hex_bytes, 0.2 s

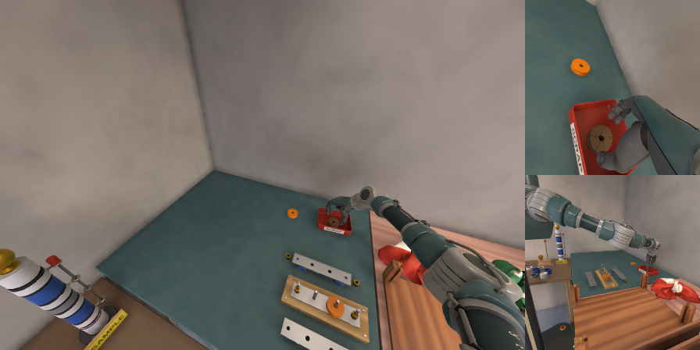R 334 620 553, -1 100 -1, -45 0 89, 56, tips 15 11 124, 24 82 125, 7 82 125, -10 40 62, -22 39 56. Base. Camera 1453, 0 57 82, 100 0 0

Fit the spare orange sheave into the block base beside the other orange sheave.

8E48E17748037F78F85E48027D780080082D80080082A8008047FB80C80380680C800800800
